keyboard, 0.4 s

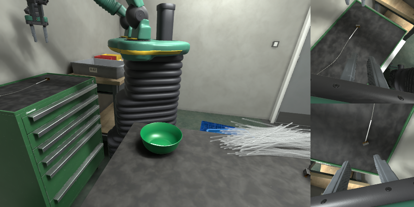R -762 66 1157, -9 99 11, -94 -4 -34, 51. L -614 -47 948, -29 86 43, 95 18 27, 23. Base. Camera 1310, 1 39 92, 100 -4 0

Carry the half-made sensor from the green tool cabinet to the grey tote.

R> a27 w6 i8 q3 j1 L> a37 r13 w43 k3 e5 l2 x3
